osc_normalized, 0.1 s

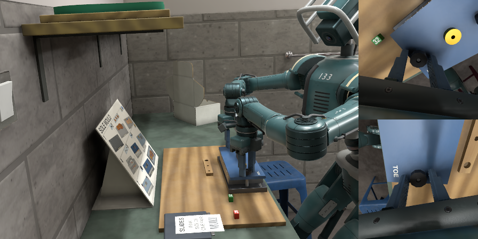R 375 -147 86, 0 0 -100, 96 27 0, 36. L 377 109 86, 0 0 -100, -76 -65 0, 36. Base. Camera 600 1147 547, -1 -97 -26, -100 3 -5

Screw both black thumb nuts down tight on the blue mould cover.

[0.000, 0.000, 0.000, 0.000, -0.001, 0.348, 0.34, 0.000, 0.000, 0.000, 0.000, 0.000, 0.341, 0.35, 0.000, 0.000, 0.000]
